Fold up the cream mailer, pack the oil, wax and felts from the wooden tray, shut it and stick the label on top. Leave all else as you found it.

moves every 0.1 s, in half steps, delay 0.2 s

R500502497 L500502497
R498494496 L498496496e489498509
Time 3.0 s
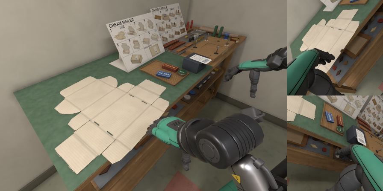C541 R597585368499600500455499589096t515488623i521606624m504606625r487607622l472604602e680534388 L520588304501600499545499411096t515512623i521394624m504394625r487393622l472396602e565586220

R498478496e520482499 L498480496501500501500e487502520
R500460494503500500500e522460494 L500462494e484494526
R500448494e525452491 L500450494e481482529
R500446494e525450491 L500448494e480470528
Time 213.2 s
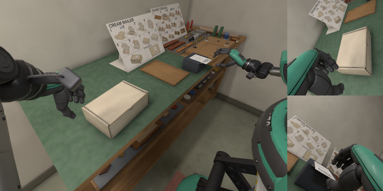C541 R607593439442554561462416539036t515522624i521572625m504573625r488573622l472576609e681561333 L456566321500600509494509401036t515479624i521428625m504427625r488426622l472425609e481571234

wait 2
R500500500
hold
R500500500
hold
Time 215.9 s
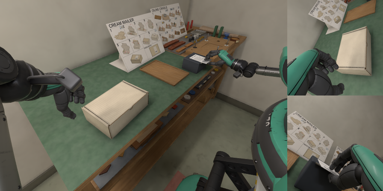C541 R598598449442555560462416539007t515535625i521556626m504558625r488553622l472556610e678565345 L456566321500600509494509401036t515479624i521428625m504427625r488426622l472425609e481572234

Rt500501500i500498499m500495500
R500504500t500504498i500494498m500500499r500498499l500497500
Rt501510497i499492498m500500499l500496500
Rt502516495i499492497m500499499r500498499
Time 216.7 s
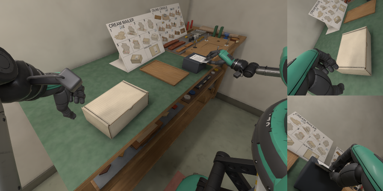C541 R598597448442554561462416539000t515540624i521553626m504554625r487552622l472549610e678565345 L456566320500600509494509401036t515479624i521428625m504427625r488426622l472425609e481572234

hold
L500502500
R501506499
R503498497
R507490493
R511480488
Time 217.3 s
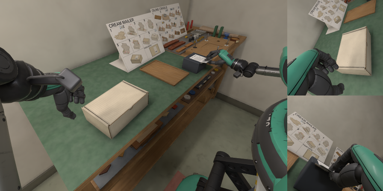C541 R598597448442554561462416539000t515539624i521551626m504552624r488551622l472549610e678565345 L456566320500600509494509401036t515479624i521428625m504427625r488426622l472425609e481572234

R515472484
R515466484t503513495i499493497
R512460487
R508450491
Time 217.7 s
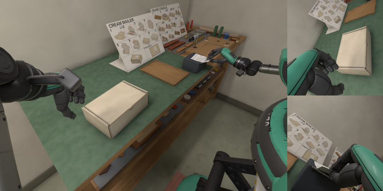C541 R600593447442555561462416539000t514540624i521549625m504553625r488549621l472549610e680562342 L456566321500600509494509401036t515479624i521428625m504427625r488426622l472425609e481572234

R504438496t503514495i500495498
R497424503
R490422507
R490448507
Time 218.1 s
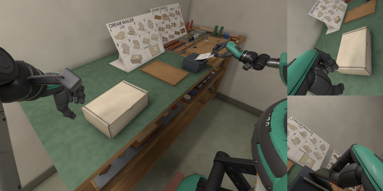C541 R602583445442555561462416539000t514539624i520548625m504553625r488549621l472549610e682556339 L456566321500600509494509401036t515479624i521428625m504427625r488426622l472425609e481572234

hold
hold
hold
hold
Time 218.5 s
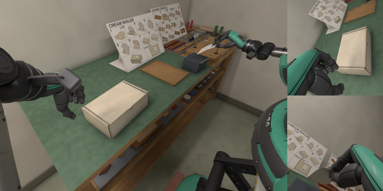C541 R600571446442555560462416539000t514539624i521548625m504553625r488549621l472549610e683552340 L455566320500600509494509401036t515479624i521428625m504427625r488426622l472425609e481572234

hold
hold
R503504500t504514495m501497498
hold
